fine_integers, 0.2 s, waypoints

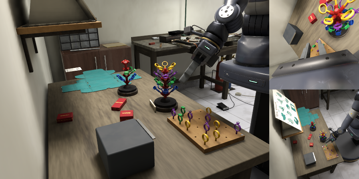R 514 78 940, 63 -14 -77, -59 -73 -35, 27. Base. Camera 917 552 1151, -41 -84 -36, -89 46 -6
51445,7799,94022,-26228,10977,-10179,2711,0,0,0

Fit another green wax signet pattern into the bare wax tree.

51496,8239,91642,-28199,6304,-11201,2711,-14,33,1
